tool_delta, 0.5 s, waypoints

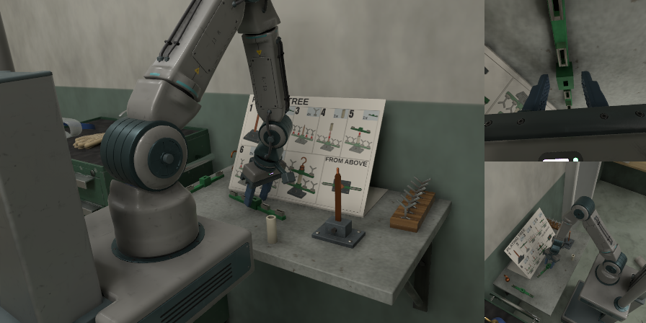R 0 449 1024, -27 91 32, -78 -1 -62, 44. Base. Camera 477, -3 32 95, 100 8 0

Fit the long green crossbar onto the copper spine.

R504500508500500500460 B500500500
